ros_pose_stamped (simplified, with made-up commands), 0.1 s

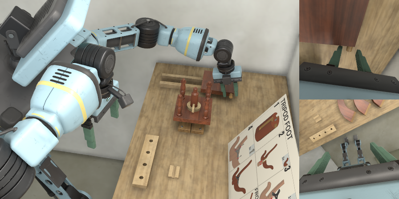R 363 -39 359, 0 0 -100, 0 -100 0, 110. L 571 620 50, 25 5 -97, 95 18 26, 38. Base. Camera 745 -603 1018, -31 70 -64, 91 40 0
right_pose: {position: {x: 0.3632, y: -0.0388, z: 0.3591}, orientation: {x: -1.000, y: 0.000, z: -0.001, w: 0.000}}
right_gripper: {position: 0.1100}
left_pose: {position: {x: 0.5710, y: 0.6200, z: 0.0505}, orientation: {x: 0.632, y: 0.764, z: 0.099, w: 0.083}}
left_gripper: {position: 0.0377}
base: {forward: 0.0000, left: 0.0000, turn_left: 0.000}

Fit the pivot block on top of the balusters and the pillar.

right_pose: {position: {x: 0.3633, y: -0.0388, z: 0.3591}, orientation: {x: -1.000, y: 0.000, z: -0.001, w: 0.000}}
left_pose: {position: {x: 0.5746, y: 0.6217, z: 0.0381}, orientation: {x: 0.632, y: 0.764, z: 0.100, w: 0.083}}
